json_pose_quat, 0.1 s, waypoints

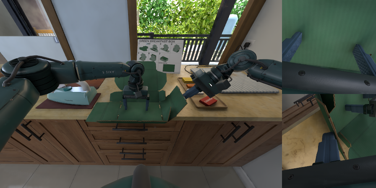R 450 -193 1010, 12 61 -78, 15 77 62, 0. L 478 26 915, -6 0 -100, 6 100 0, 99. Base. Head 0 36. Camera 115 0 1267, 81 0 -59, 0 -100 0
{"right": {"position": [0.450, -0.193, 1.010], "rotation": [0.033, 0.093, 0.940, 0.327], "gripper": 0.000}, "left": {"position": [0.478, 0.026, 0.915], "rotation": [0.030, -0.028, -0.999, -0.001], "gripper": 0.099}, "base": [0.000, 0.000, 0.000], "head": [0.002, 0.628]}

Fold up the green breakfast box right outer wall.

{"right": {"position": [0.462, -0.141, 1.032], "rotation": [0.003, 0.016, 0.970, 0.242]}, "left": {"position": [0.477, 0.026, 0.903], "rotation": [0.039, -0.028, -0.999, 0.002], "gripper": 0.100}, "base": [-0.001, 0.000, -0.001]}
